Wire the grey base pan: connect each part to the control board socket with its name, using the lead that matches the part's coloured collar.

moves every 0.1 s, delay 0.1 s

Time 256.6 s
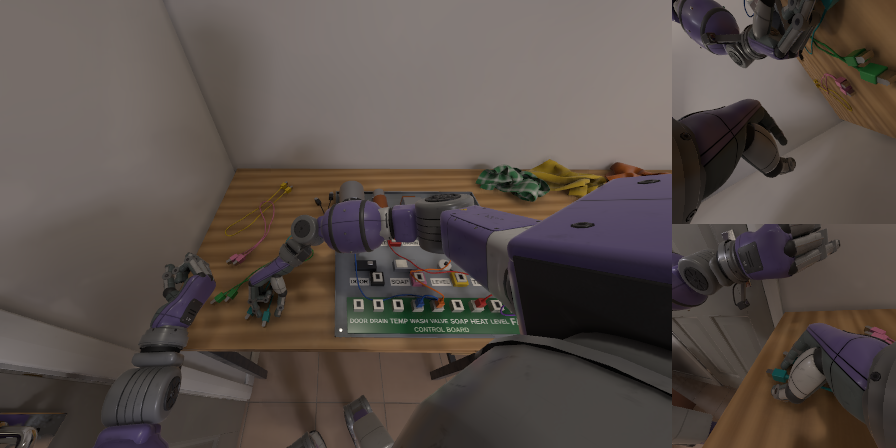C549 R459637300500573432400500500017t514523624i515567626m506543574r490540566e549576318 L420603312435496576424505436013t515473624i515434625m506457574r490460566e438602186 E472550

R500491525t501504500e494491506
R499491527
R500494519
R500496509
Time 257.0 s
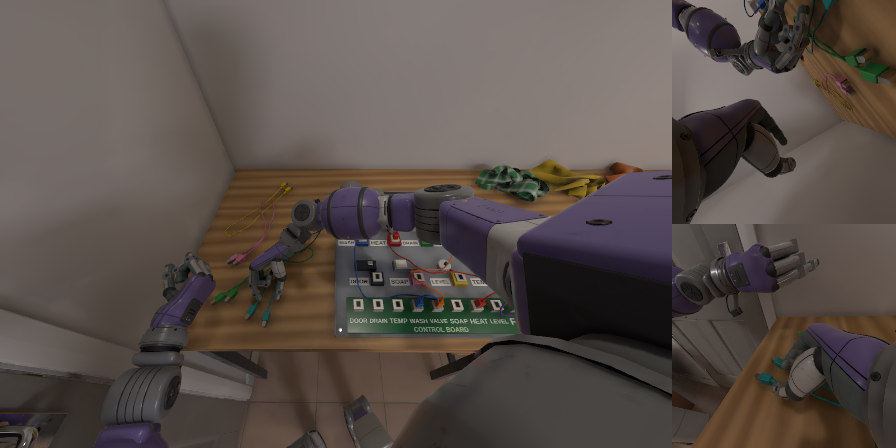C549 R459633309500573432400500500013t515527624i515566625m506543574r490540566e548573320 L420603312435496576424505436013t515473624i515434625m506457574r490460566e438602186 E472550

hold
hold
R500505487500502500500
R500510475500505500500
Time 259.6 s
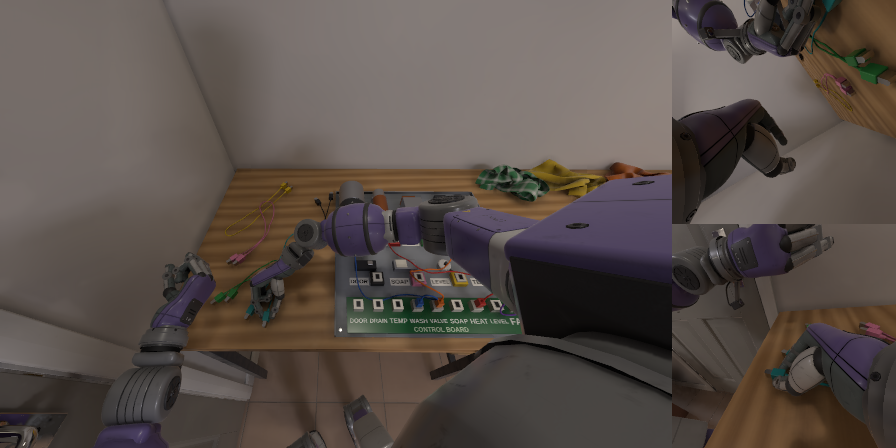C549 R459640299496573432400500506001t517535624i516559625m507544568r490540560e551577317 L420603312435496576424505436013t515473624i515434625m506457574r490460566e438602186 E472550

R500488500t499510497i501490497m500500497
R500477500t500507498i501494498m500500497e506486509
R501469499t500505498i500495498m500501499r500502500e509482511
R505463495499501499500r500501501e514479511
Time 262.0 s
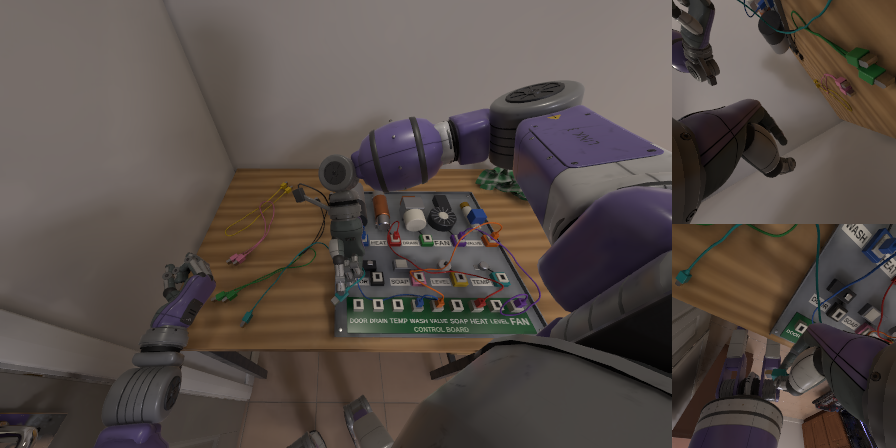C549 R505603298496521402528594519002t515535624i516559626m507545562r490543556e568538329 L420603312435496576424505436013t515473624i515434625m506457574r490460566e438602186 E472550

R525501504505512471500t501509498i502490497
R525502504506512471500t500508498i501491498m500500501
R525503503507512471500t501507498i501492498e498491501
R524505503508512471500t500506498i500493498m500500502r500499501
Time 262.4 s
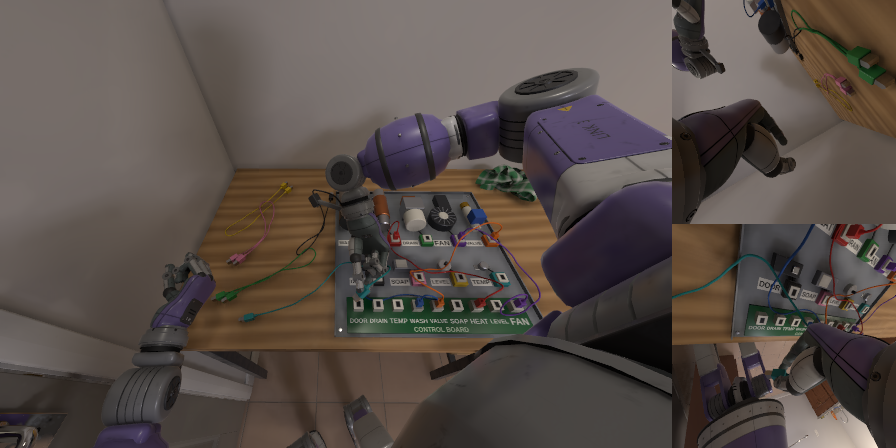C549 R516604300488530405567573515002t515535625i516559626m507545562r490543556e570535328 L420603312435496576424505436013t515473624i515434625m506457574r490460566e438602186 E472550

R524507504510511471500t501507498i501492497m500500502r500499502
R524509504510510471500
R524511504511510472500m500499502
R524516504512510472500i501493498r500500501
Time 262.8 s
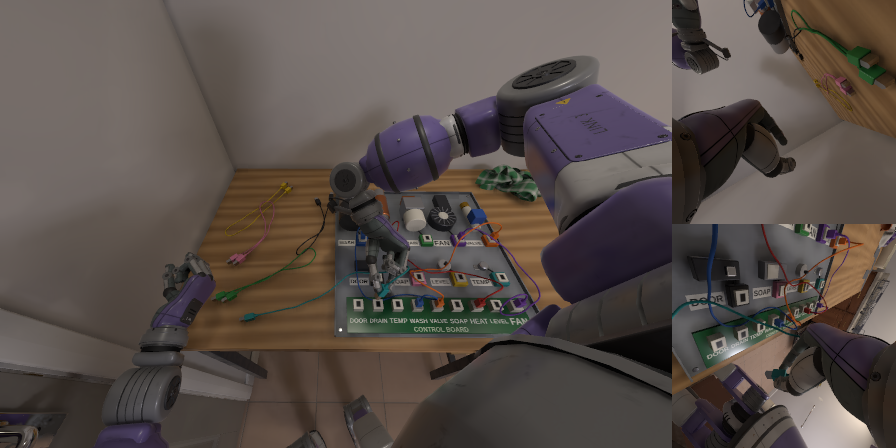C549 R526607302489547412592538509002t515535625i516559626m507545565r490542558e569533329 L420603312435496576424505436013t515473624i515434625m506457574r490460566e438602186 E472550

R523521504512509473500
R520529503509506481500e488510503
R516533502504503491500i501492498e491514502
R511530502t501509498i502491498e493515501
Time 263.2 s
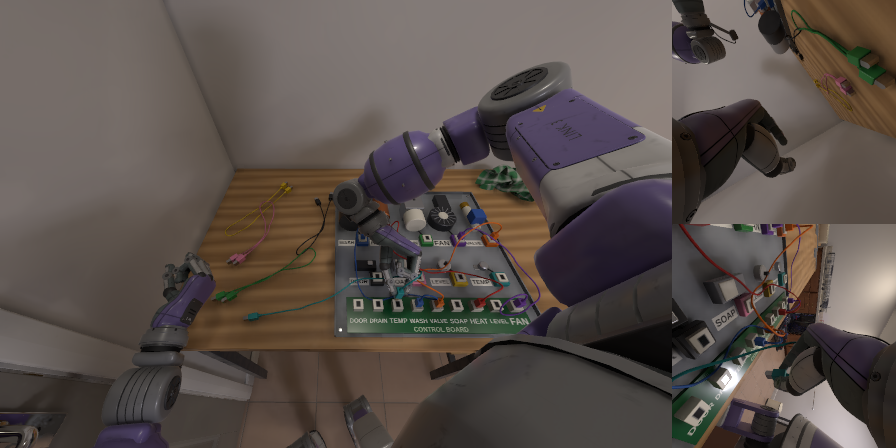C549 R536617304498562422600502500002t515535625i516559626m507544566r490542558e565536330 L420603312435496576424505436013t515473624i515434625m506457574r490460566e438602186 E472550

R506524501t501507498
R501513501t501509498
R500505500501500500500t501507498i501492497
hold
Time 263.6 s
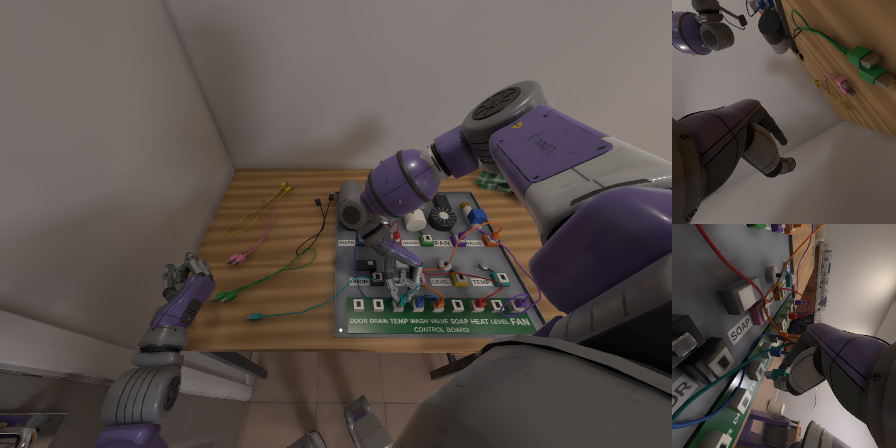C549 R539626304499563422600500499002t515535625i516559626m507544566r490542558e562541330 L420603312435496576424505436013t515473624i515434625m506457574r490460566e438602186 E472550

R500500500
Rr500500501
hold
R499499500503501498500
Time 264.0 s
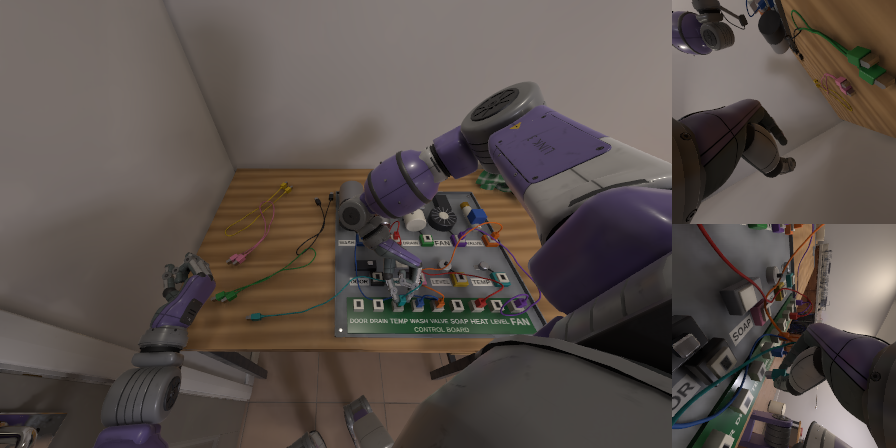C549 R539626304499563423600500499002t515535625i516559626m507544566r490542559e562541330 L420603312435496576424505436013t515473624i515434625m506457574r490460566e438602186 E472550

R499499500508504494500
R499499500511506491500
R499501500
R499503500503501498500
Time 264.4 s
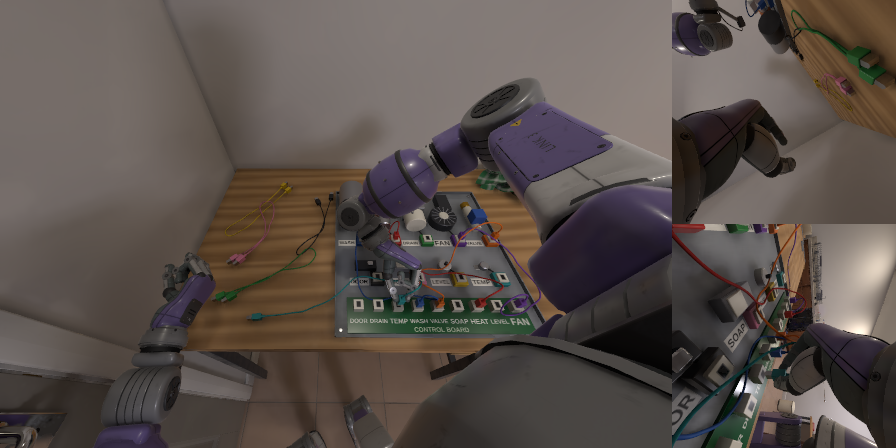C549 R538626304501571430599492493002t515535625i516559626m507544566r490542559e562540330 L420603312435496576424505436013t515473624i515434625m506457574r490460566e438602186 E472550

R500504500
R500504500e503506498
R501504500500501500500e506509497
R501504500500502500500e505507497
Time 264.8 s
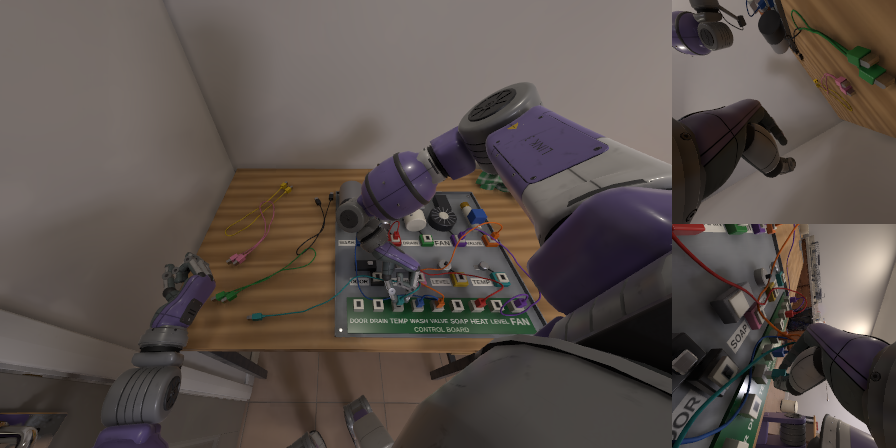C549 R538628305501572431599491492002t515535625i516559626m507544566r490542559e561541330 L420603312435496576424505436013t515473624i515434625m506457574r490460566e438602186 E472550

hold
Rt501508498i501491498
Rt501510497i501490497r500500499
Rt502511497i502488497m500501499r500500498
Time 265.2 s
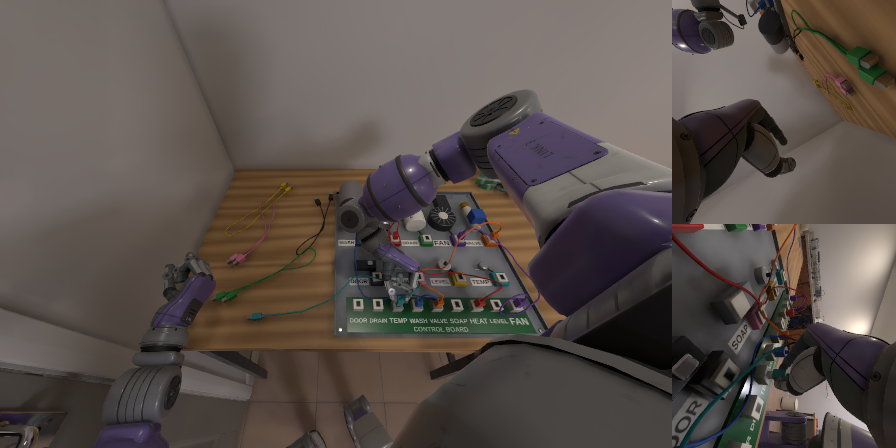C549 R538629305500572431599491491002t514535625i516560626m507544566r490542559e563543330 L420603312435496576424505436013t515473624i515434625m506457574r490460566e438602186 E472550

Rt502512497i502487496m500501498
R500502500500501501500t503516495i503483494r500501498
R499503500500503501500t503517494i503481493m500500498
R499505500500505500500t503517494
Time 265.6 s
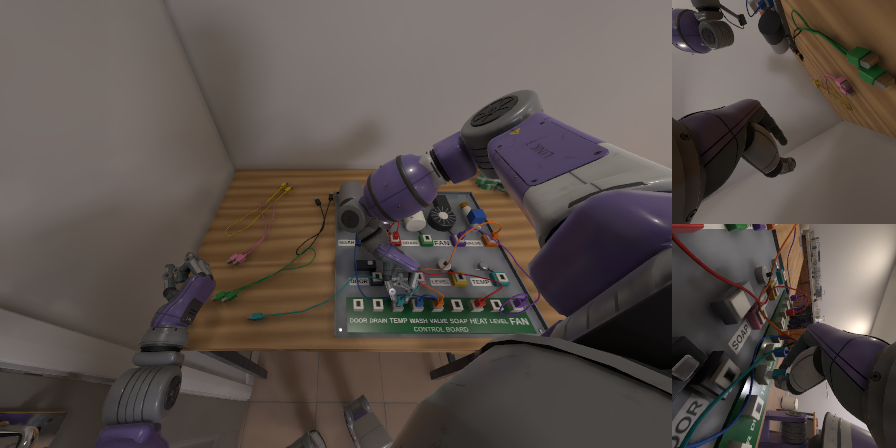C549 R538629305499572431599491490001t514536625i516559626m507545564r490543557e563543330 L420603312435496576424505436013t515473624i515434625m506457574r490460566e438602186 E472550

R499506500500505500500r500500499
R498506500500504500500
R497506501
R497506500
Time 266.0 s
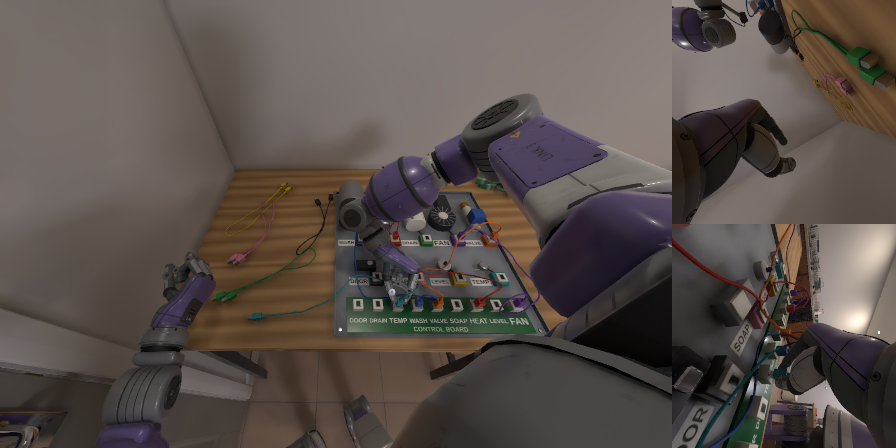C549 R538631305496572431598490484000t513537624i517560626m507545563r490543556e563544330 L420603312435496576424505436013t515473624i515434625m506457574r490460566e438602186 E472550

R498505500
hold
hold
R499501500t505518493i502477491
R500499500t506522492i503474489
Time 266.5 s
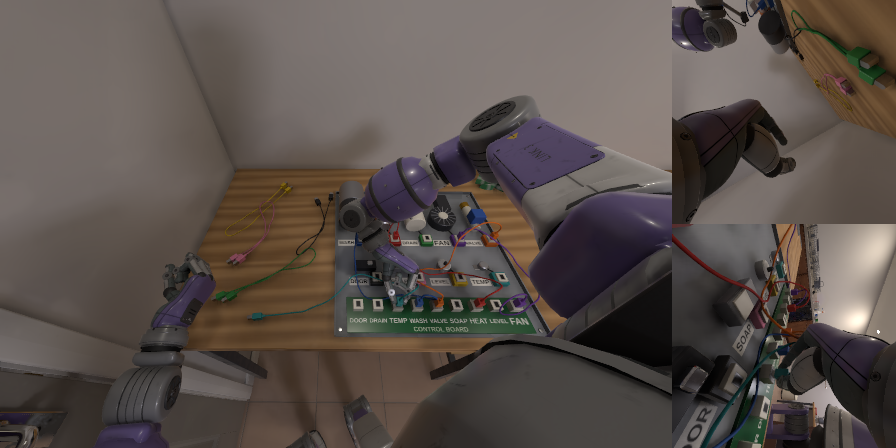C549 R538631305496572430598490484000t512538624i517560627m507545563r490543556e563544330 L420603312435496576424505436013t515473624i515434625m506457574r490460566e438602186 E472550

R500499499500500501500t505515494i504481492m500500502r500499502
Rt504502499i501494497m499500504r500498506
Rt503493500i499503499m499500507r500498506
Rt502492500i498505499m500499505r500499506
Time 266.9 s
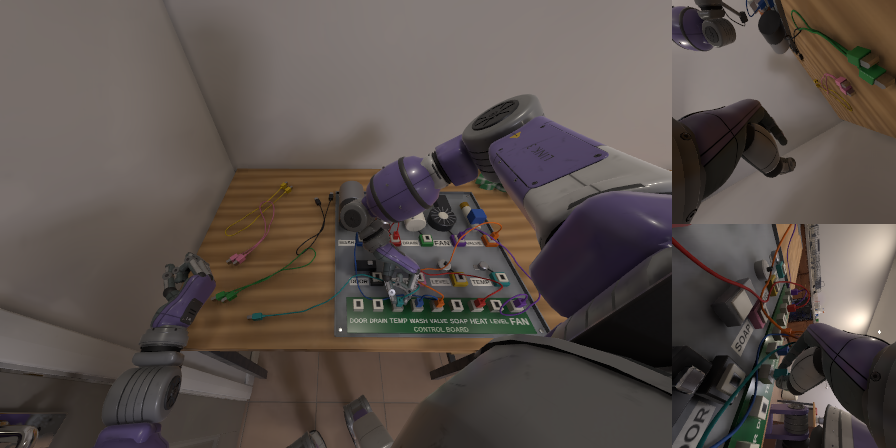C549 R538631305495572431598491484001t513536624i517560626m507544565r490542558e564544329 L420603312435496576424505436013t515473624i515434625m506457574r490460566e438602186 E472550

Rt502493501m500500504r500499505
Ri499504500m500500502
Rt500499500i499501500m500500502
R501499500500499500500t500501500m500500502
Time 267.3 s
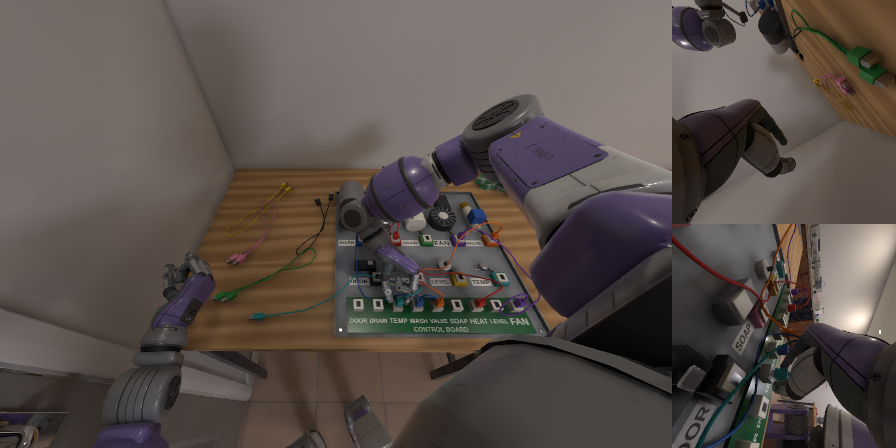C549 R538631305495572431598491484011t515528625i515565625m506544571r490540565e564544329 L420603312435496576424505436013t515473624i515434625m506457574r490460566e438602186 E472550

R501493499500495500500i500499500m500500502
R500486499500492500500m500500502
R500486499500493500500
R500490499
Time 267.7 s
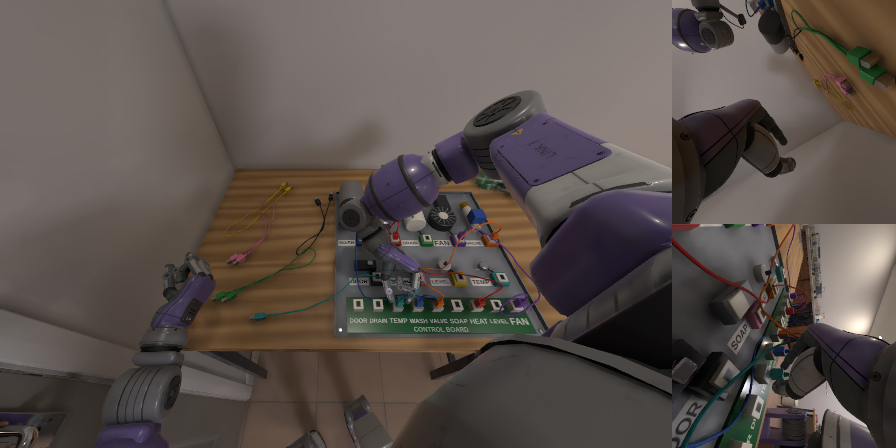C549 R538628304499572431599491490010t515529625i515565625m506544573r490540566e564542330 L420603312435496576424505436013t515473624i515434625m506457574r490460566e438602186 E472550

hold
hold
hold
R500500500t500506500i500496500
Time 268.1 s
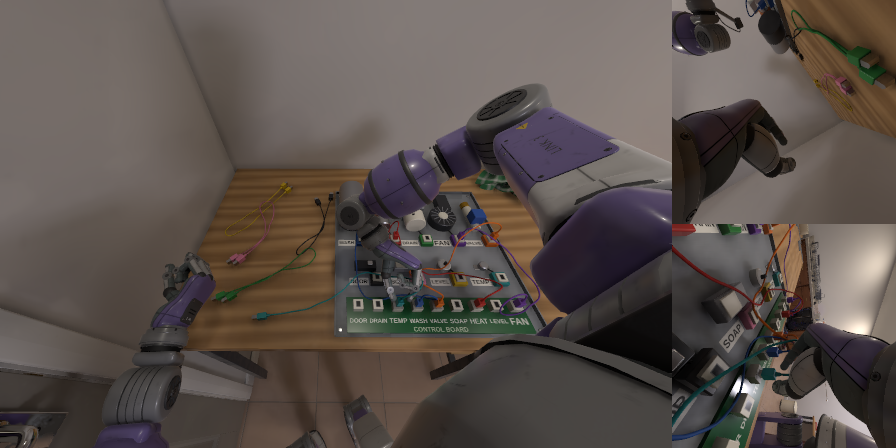C549 R538625304501572431599491493010t515529625i515565625m507544574r490540566e564541330 L420603312435496576424505436013t515473624i515434625m506457574r490460566e438602186 E472550

hold
Ri500496500
Rt500505500i501496500
Ri501496500
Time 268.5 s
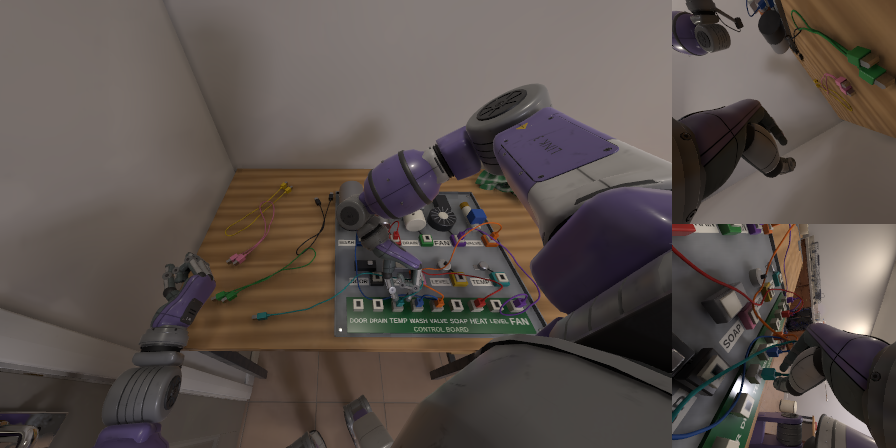C549 R538625304501572430599491493003t515534625i515561625m507544574r490540566e564541330 L420603312435496576424505436013t515473624i515434625m506457574r490460566e438602186 E472550

Rt500501500i500499500
Rt501507497i501493498
Rt501515495i502486495m500500497r500500497
R499502500t502522491i504479491
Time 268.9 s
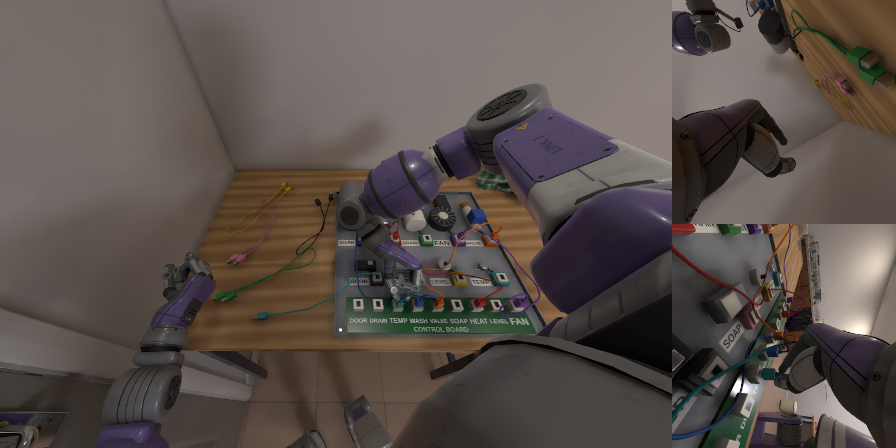C549 R538625304501572430599491493000t515538624i516558625m507544574r490540566e564541330 L420603312435496576424505436013t515473624i515434625m506457574r490460566e438602186 E472550

R498505501m500500497r500500497
R498508501t501514494i502486494m500500497r500500497
R498510501i503485494m500500497
R498511500t504513495i503487495m500500497r500500497
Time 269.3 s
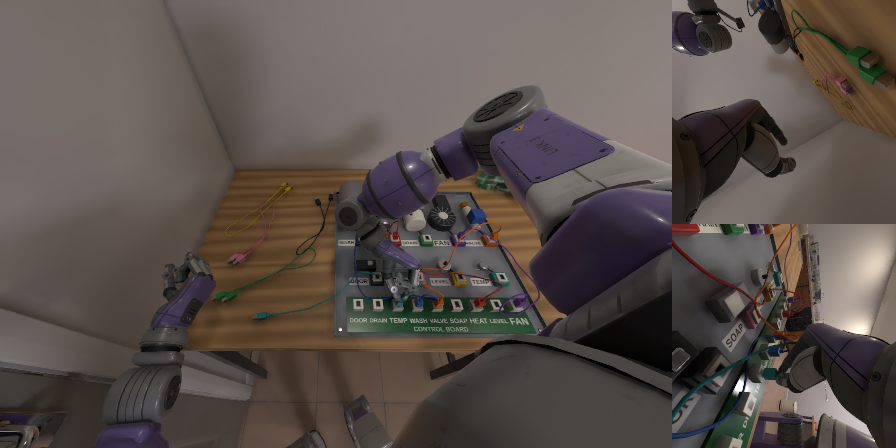C549 R538626305501572430599491493000t513542623i516555625m507544570r490540562e563542330 L420603312435496576424505436013t515473624i515434625m506457574r490460566e438602186 E472550

R497512500t504506498i502492497m500500497r500501498
R497511500t503501500i501495498
Ri500494498m500500501r500501501
hold
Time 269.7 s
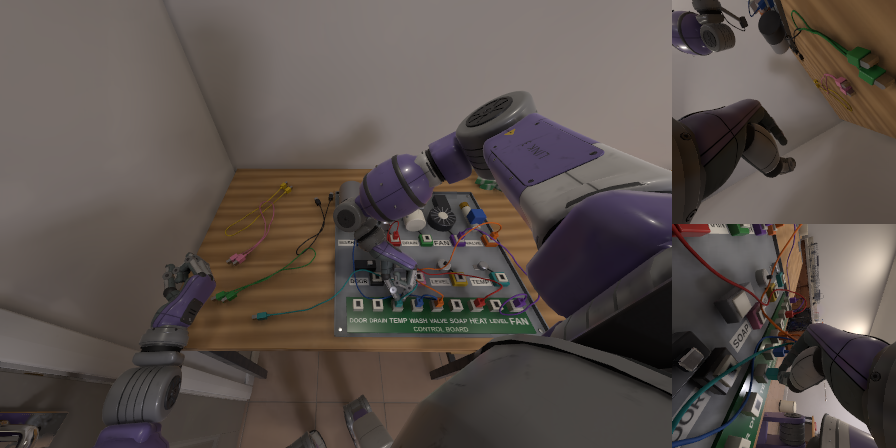C549 R537628306502571430599490493000t514545622i516558625m507544567r490541559e561543330 L420603312435496576424505436013t515473624i515434625m506457574r490460566e438602186 E472550

Rr500500502
Rm500500502
R500503497t502499501i501494499r500500502
R503496496t502492502i500500499m500500502r500500503
R504493496t501485502i499506500m500500502r500499504
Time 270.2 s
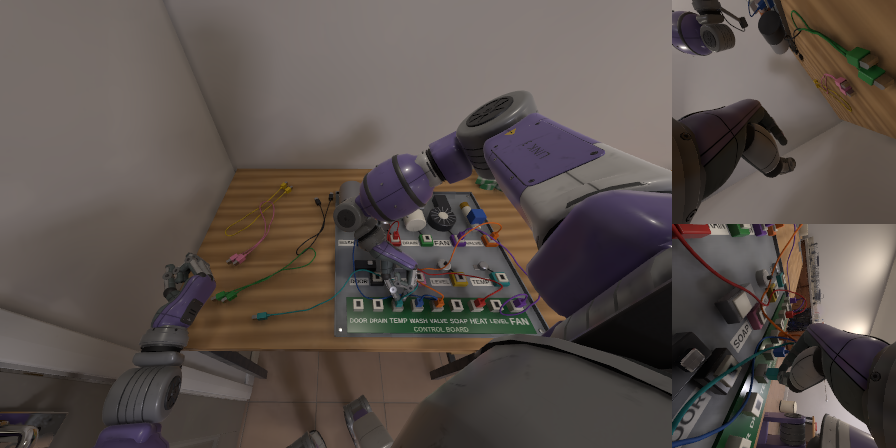C549 R537628305502572430599491493000t514544622i516557625m507544569r490541562e561543330 L420603312435496576424505436013t515473624i515434625m506457574r490460566e438602186 E472550

R502494497t500485502i499509501r500499504
R501494501t500489501i499509501m499500502
R500492504t500495500m499500503
R500485509i500502500m499500503
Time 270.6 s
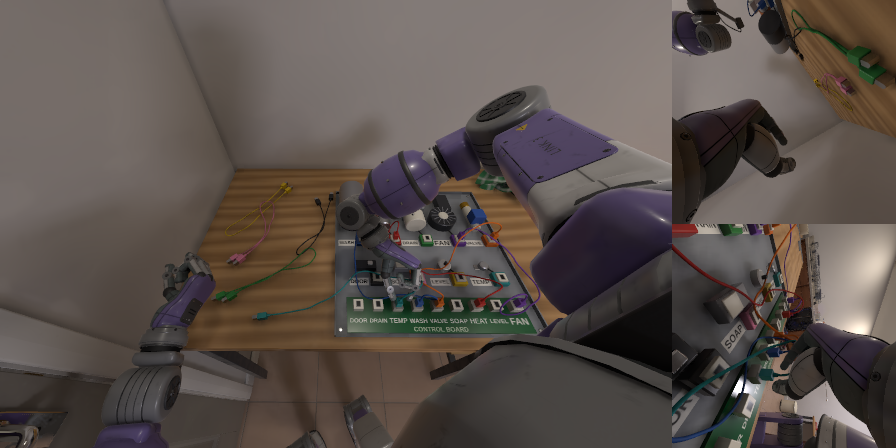C549 R538625305501572431599491493011t515528625i515565625m506544572r490540566e564541330 L420603312435496576424505436013t515473624i515434625m506457574r490460566e438602186 E472550

R500477513m500500503
R498468514500500501500m500500503e506480501
R493461512500500502500m500500501
R487462507502498508500
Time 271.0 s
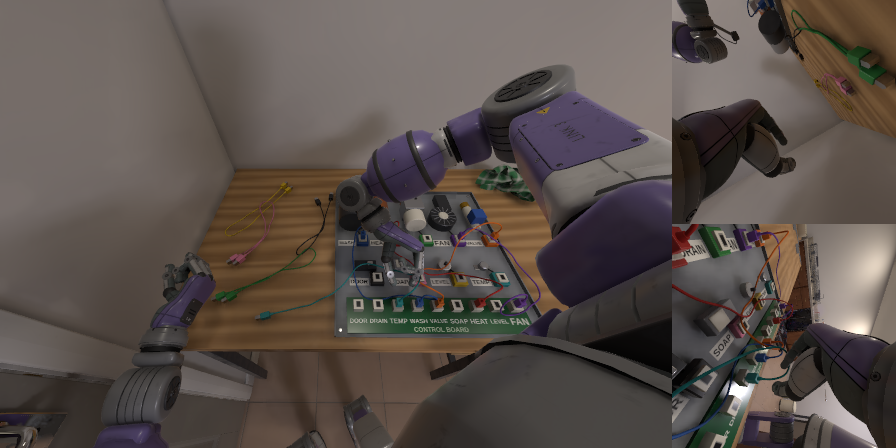C549 R538614310500572431599492493013t515527624i515567625m506544575r490540566e566535329 L420603312435496576424505436013t515473624i515434625m506457574r490460566e438601186 E472550

R481468504504494519500m500500499
R478480500505491526500
R476488498507489529500
R474494497509488528500
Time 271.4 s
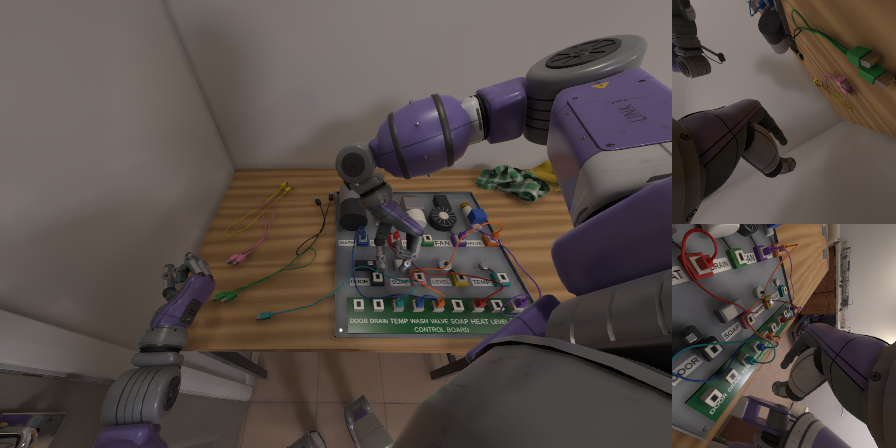C549 R529603311486575435598521502013t515527624i515567625m506544575r490540566e574528327 L420603312435496576424505436013t515473624i515434625m506457574r490460566e438602186 E472550

R474499496510487527500
R474502496510486526500
R475504495511486525500
R474505495513486525500e512501493
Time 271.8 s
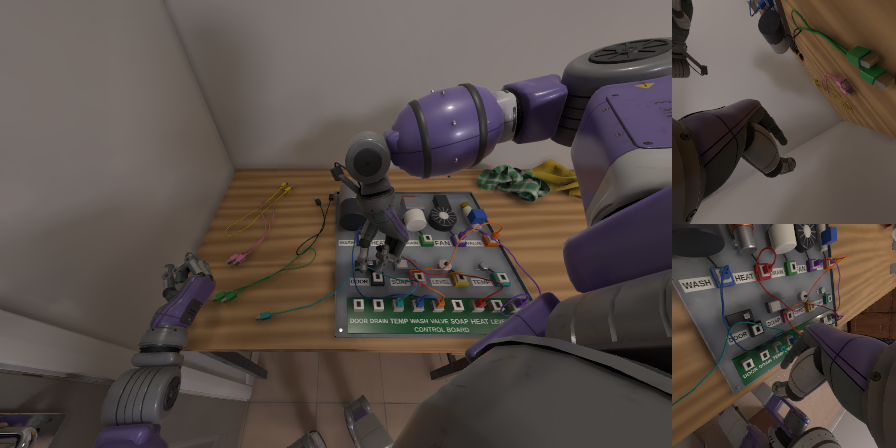C549 R518602310469575441580554526013t515527624i515567625m506544575r490540566e581527324 L420603312435496576424505436013t515473624i515434625m506457574r490460566e438602186 E472550

R474507494514485523500
R473509494516484522500
R473511494517484521500
R473511494518485520500
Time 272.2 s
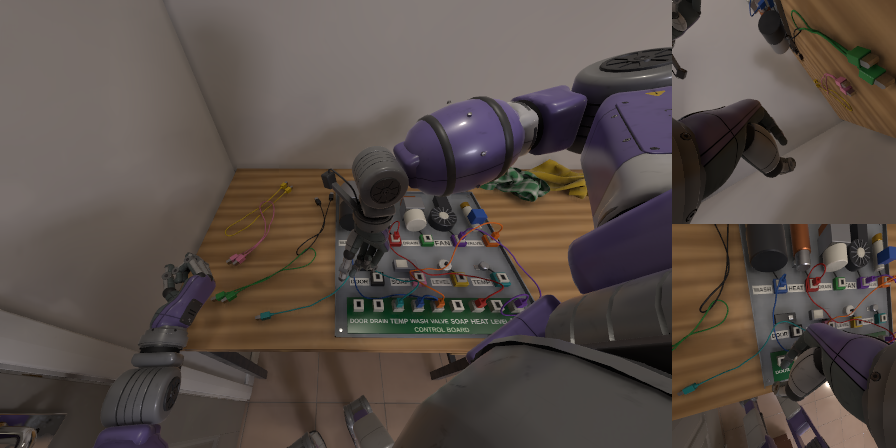C549 R506605308457574449551567554013t515527624i515567625m506544575r490540566e585528322 L420603312435496576424505436013t515473624i515434625m506457574r490460566e438602186 E472550

R473513493520485519500
R473514492521485518500
R472516492522485517500
R472517492523486515500e487535502
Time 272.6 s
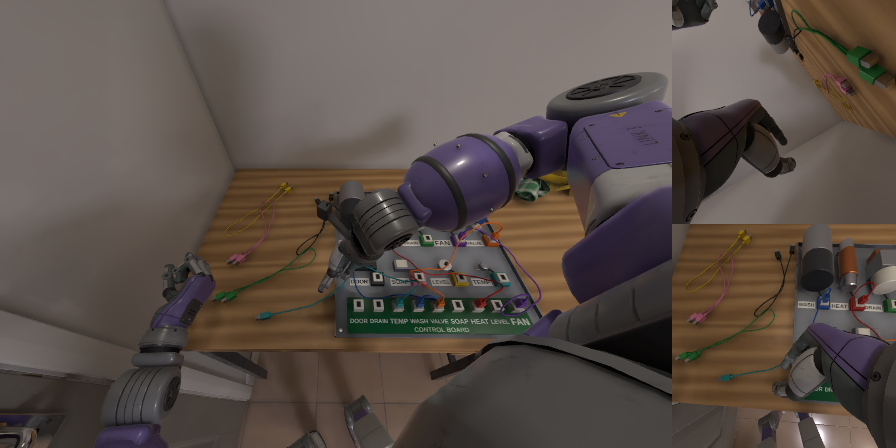C549 R494611305448575459518556581013t515527624i515567625m506544575r490540566e583535322 L420603312435496576424505436013t515473624i515434625m506457574r490460566e438602186 E472550

R471519492525487515500e486545498
R471522492526488514500e484550495
R470525491527489513500e481555491
R471526492524492511500e480551488
